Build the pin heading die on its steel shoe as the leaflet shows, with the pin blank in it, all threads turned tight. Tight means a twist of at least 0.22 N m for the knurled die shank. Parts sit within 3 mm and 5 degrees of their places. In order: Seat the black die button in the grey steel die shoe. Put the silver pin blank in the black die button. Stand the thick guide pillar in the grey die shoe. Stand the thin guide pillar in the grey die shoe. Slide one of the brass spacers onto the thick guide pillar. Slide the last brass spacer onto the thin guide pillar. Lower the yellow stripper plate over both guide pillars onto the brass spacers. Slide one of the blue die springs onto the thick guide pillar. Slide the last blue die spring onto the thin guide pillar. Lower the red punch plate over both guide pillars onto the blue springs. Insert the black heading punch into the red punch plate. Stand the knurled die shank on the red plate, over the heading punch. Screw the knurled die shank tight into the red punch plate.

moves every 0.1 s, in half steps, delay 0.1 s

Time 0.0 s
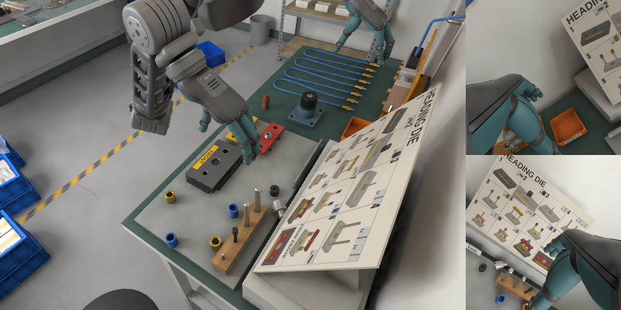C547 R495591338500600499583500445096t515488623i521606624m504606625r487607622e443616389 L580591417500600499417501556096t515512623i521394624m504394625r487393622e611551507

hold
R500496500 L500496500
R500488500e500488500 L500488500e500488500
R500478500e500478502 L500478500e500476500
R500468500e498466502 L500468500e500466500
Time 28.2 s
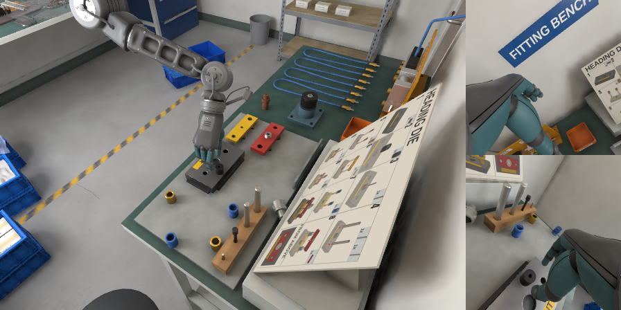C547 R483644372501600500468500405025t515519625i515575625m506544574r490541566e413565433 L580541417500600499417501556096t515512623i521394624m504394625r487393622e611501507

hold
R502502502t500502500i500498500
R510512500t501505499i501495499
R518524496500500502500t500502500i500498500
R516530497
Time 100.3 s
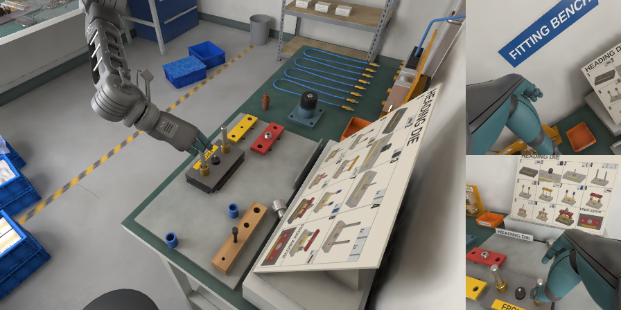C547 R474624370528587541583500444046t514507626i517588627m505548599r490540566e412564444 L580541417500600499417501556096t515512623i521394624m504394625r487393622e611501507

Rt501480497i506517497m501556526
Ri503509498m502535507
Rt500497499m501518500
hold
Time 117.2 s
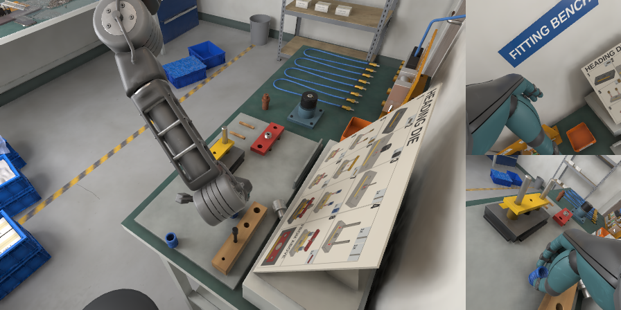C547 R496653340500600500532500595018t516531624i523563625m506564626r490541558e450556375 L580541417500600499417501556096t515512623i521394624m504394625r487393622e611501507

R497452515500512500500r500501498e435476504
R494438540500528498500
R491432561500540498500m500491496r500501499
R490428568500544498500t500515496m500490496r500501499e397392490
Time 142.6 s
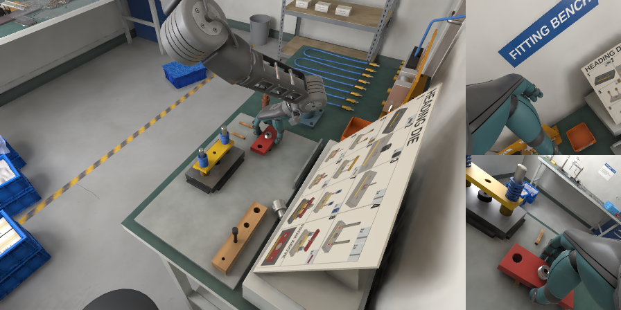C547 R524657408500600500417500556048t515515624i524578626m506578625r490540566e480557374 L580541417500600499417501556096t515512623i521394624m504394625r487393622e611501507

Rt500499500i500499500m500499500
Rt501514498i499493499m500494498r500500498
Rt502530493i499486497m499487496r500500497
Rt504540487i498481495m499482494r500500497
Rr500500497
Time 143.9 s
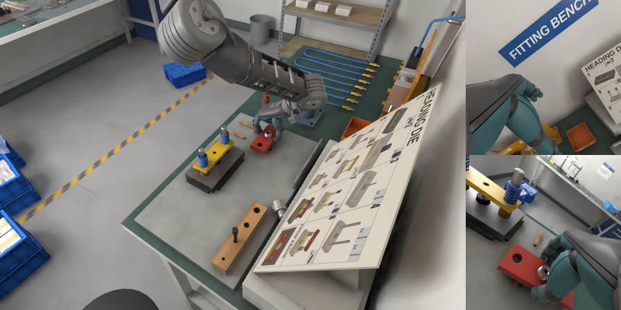C547 R524652408500600500419500559044t515517624i524576625m507576625r490541557e478555372 L580541417500600499417501556096t515512623i521394624m504394625r487393622e611501507

R475434479500558500500
R466432475500570500500
R468432474500574500500
R468432476502574500500
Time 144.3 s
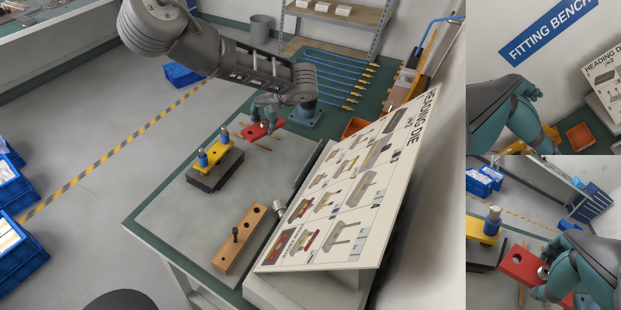C547 R518638403500600499455501589044t515517624i524576625m507576625r490542556e459544365 L580541417500600499417501556096t515512623i521394624m504394625r487393622e611501507

R468432474502574500500
R468434474500572500500
R468434476500572500500
R468434476500574500500
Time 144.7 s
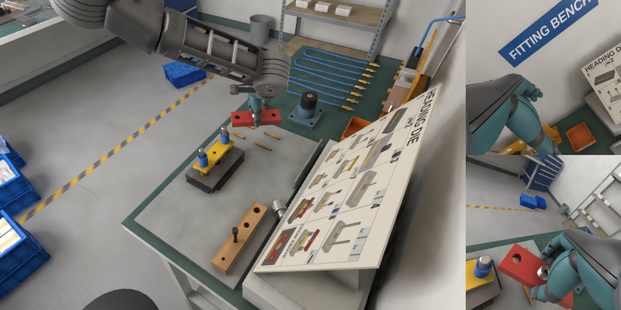C547 R511624398499600500508501600044t515517624i524576625m507576625r490542556e439528362 L580541417500600499417501556096t515512623i521394624m504394625r487393622e611501507

R468434474500574498500t505540486r499501499
R470434474502572498500
R470436474502572500500
R468444474500572500500
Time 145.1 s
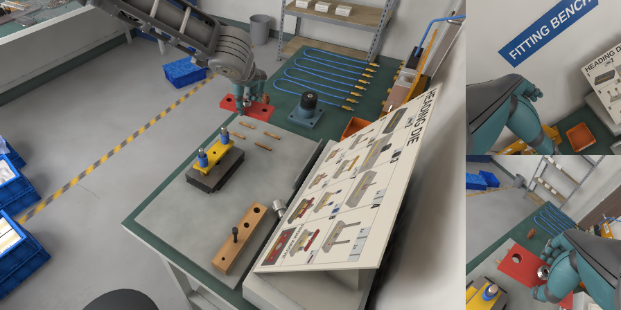C547 R504610393500600500559500581044t515517624i524576625m507576625r489543555e424506366 L580541417500600499417501556096t515512623i521394624m504394625r487393622e611501507

R466454475500572500500e453412539
R468468474500574500500
R470480476500570498500
R476492483500552498500
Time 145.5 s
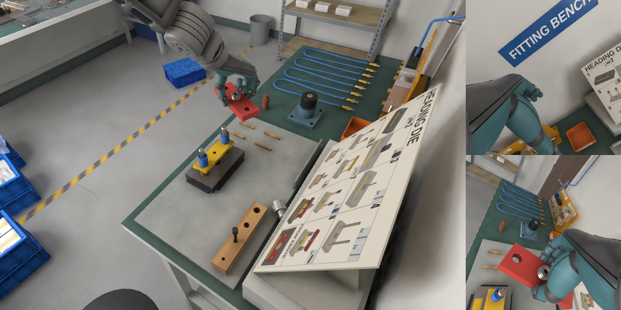C547 R497603388500600500592500540044t515517624i524576625m507576625r489543555e416489373 L580541417500600499417501556096t515512623i521394624m504394625r487393622e611502507

R485500487500534500500
R492504492500524500500
R492504493500522500500e550464477
R490504492500522500500e554466476
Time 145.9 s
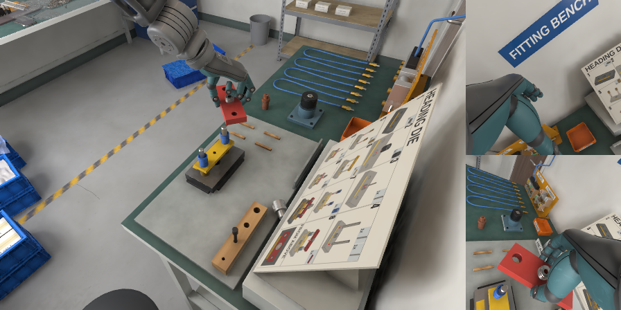C547 R495604386500600500598500518044t515517624i524576625m507576625r489543555e422481371 L580541417500600499417501556096t515512623i521394624m504394625r487393622e611501507

R490506492500524500500e541480483
R483524487500540500500
R473546481498558500500
R468566474498570500500
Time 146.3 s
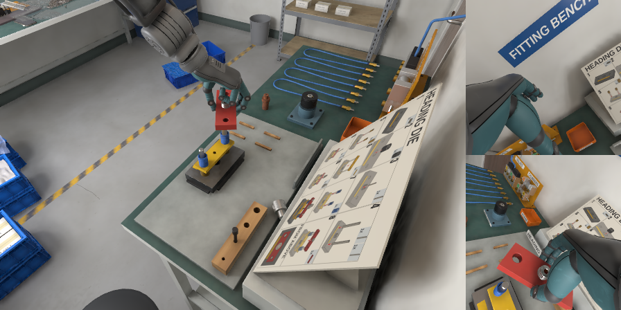C547 R491609383500600500599500489044t515517624i524576625m507576625r489543555e429482367 L580541417500600499417501556096t515512623i521394624m504394625r487393622e611501507

R466576475498570500500
R471570482500558500500
R481552488500544500500
R490528492498526500500
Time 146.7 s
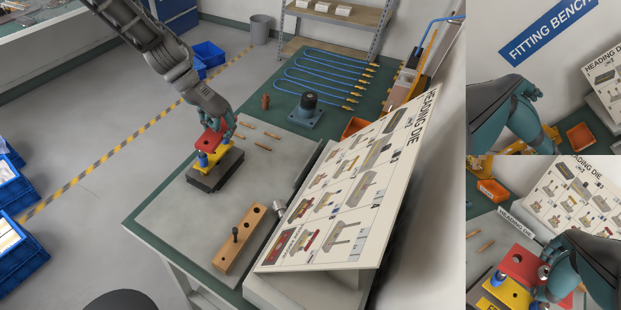C547 R485624378500600500585500448044t515517624i524576625m507576625r489543555e425498365 L580541417500600499417501556096t515512623i521394624m504394625r487393622e611501507

hold
R500500500
hold
hold
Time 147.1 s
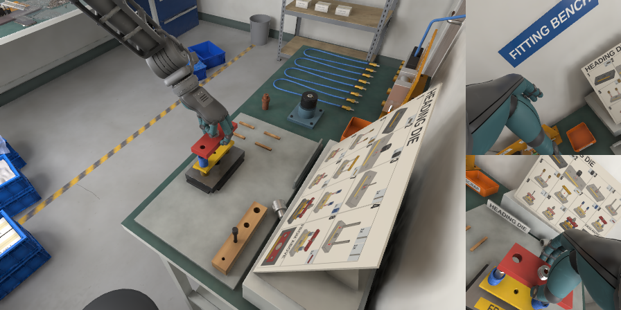C547 R485625378500600500583500444044t515517624i524576625m507576625r489543555e425500365 L580541417500600499417501556096t515512623i521394624m504394625r487393622e611501507

R498498502
R497500507
R496502509502500502500
R496502509
R496502509
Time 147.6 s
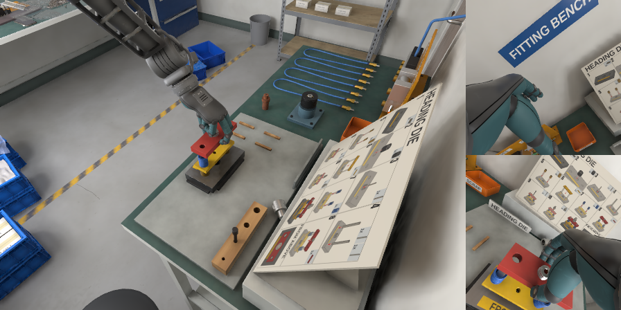C547 R484626379499600500583501444044t515517624i524576625m507576625r489543555e425501365 L580541417500600499417501556096t515512623i521394624m504394625r487393622e611501507

R494502510
R496502509
R496502509
R497504507
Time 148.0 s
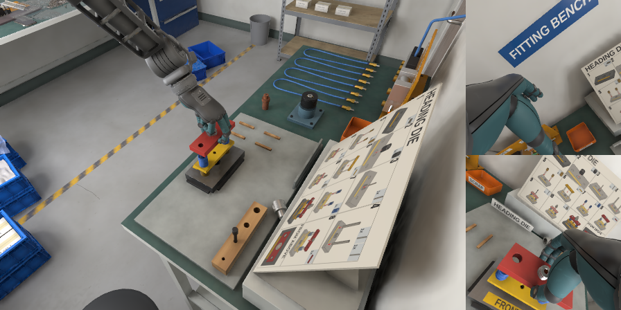C547 R483627381499600500583501444044t515517624i524576625m507576625r489543555e424502366 L580541417500600499417501556096t515512623i521394624m504394625r487393622e611501507

R497506505
R498508502
R500510500
R500510498
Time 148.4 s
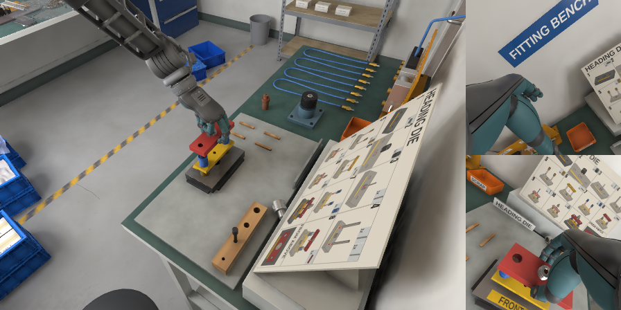C547 R483629382499600500583501444044t515518624i524576625m507576625r489543555e424504366 L580541417500600499417501556096t515512623i521394624m504394625r487393622e611501507

R500510500
R500510500
R500508500
R500508500
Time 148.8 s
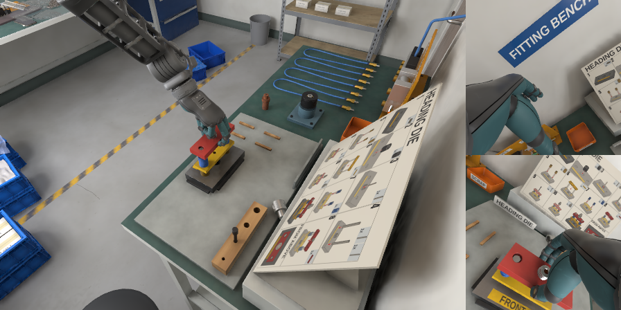C547 R483631382499600501583501444044t515518624i524576625m507576625r489543555e424507366 L580541417500600499417501556096t515512623i521394624m504394625r487393622e611501507

R500510500
R500510500
R500508500
R500506500
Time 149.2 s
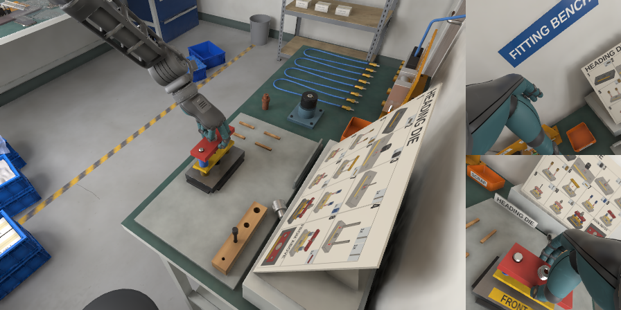C547 R483634382499600500583501444044t515518624i524576625m507576625r489543555e423509366 L580541417500600499417501556096t515512623i521394624m504394625r487393622e611501507

hold
R500498500
hold
hold
hold
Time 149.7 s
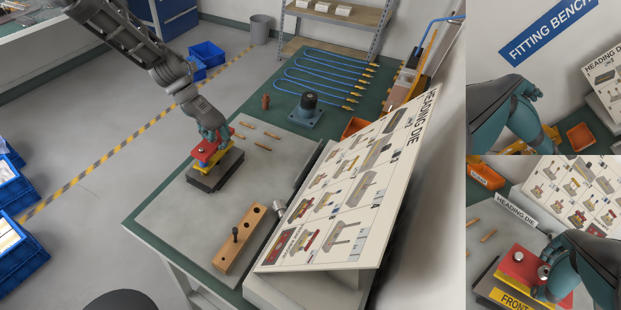C547 R483634382499600500583501444044t515518624i524576625m507576625r489543555e423510367 L580541417500600499417501556096t515512623i521394624m504394625r487393622e611501507

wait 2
R500500500t503536489i498481496m498481494
Rt501517497i499492499m499491498
Rt500499500i500501500m501500500
Rt500498500i500502500m501503500
Rt500496500i500504500m501505500
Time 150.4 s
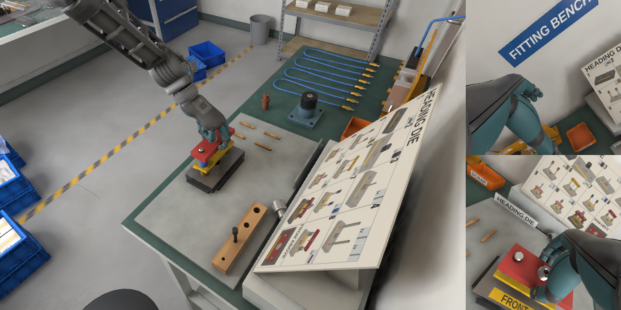C547 R483634382499600500583501444048t515515625i524578625m507578625r489543555e423510367 L580541417500600499417501556096t515512623i521394624m504394625r487393622e611501507

Rt500489499i500511500m500511500r500499503
Rt500491500m499508500r500499505
Rt500496500i500503500m499503500r501499505
Rt500501500r501499505
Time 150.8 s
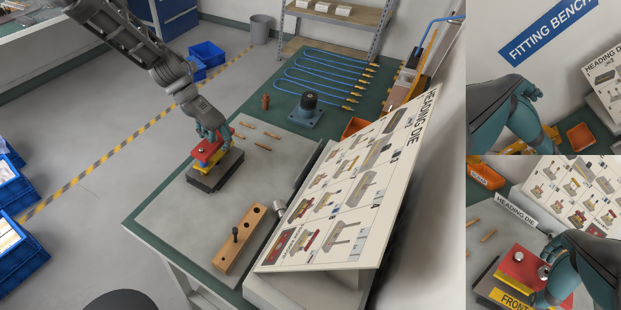C547 R483634382499600500583501444066t515506624i524587625m506587625r490542560e423510367 L580541417500600499417501556096t515512623i521394624m504394625r487393622e611501507

Rr500499505
Rr500499504
Rt500501500r500499503
hold
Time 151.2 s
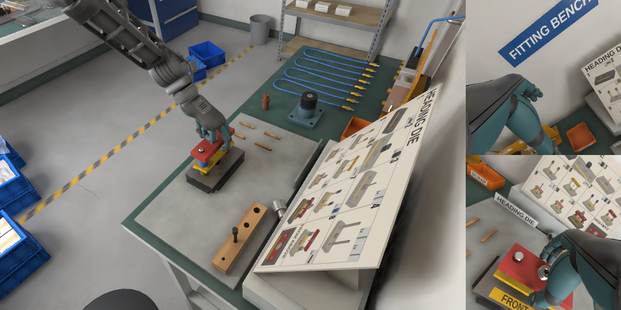C547 R483634382499600500583501444062t515508624i524585626m506586625r490540566e423510367 L580541417500600499417501556096t515512623i521394624m504394625r487393622e611501507

hold
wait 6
Re496502501
hold
Re497502503
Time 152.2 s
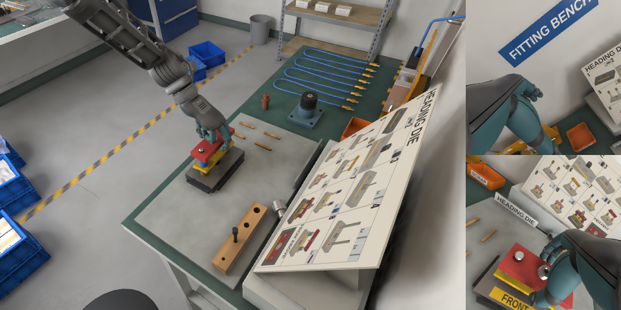C547 R483634382500600500583501444062t515508624i524585626m506586625r490540566e423510367 L580541417500600499417501556096t515512623i521394624m504394625r487393622e611501507

hold
Re498502502
hold
Re497498503
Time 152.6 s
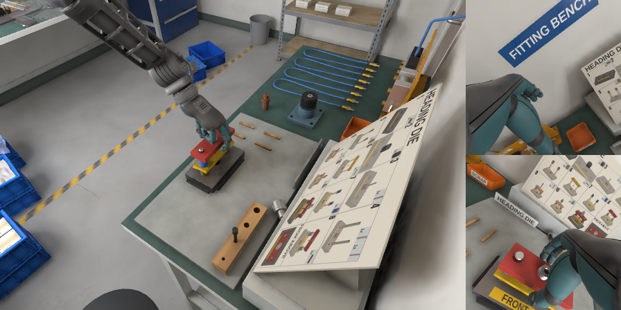C547 R483634382500600500583501444062t515508624i524585626m506586625r490540566e422510367 L580541417500600499417501556096t515512623i521394624m504394625r487393622e611502507

hold
Re498500502
Re497498503
R502484500
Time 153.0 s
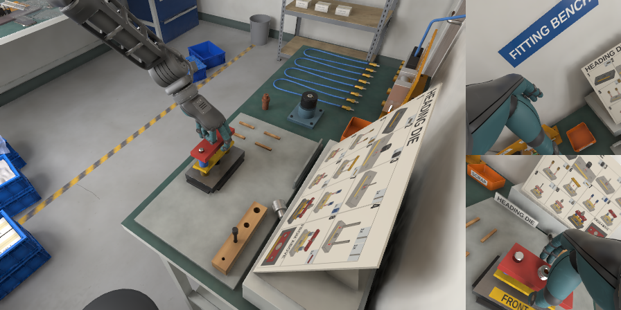C547 R483634382499600501583501444062t515508624i524585626m506586625r490540566e422510367 L580541417500600499417501556096t515512623i521394624m504394625r487393622e611502507

R500464498
R502452479500494500500
R510452453500484500500e463450527
R518466422500474500500e453472537
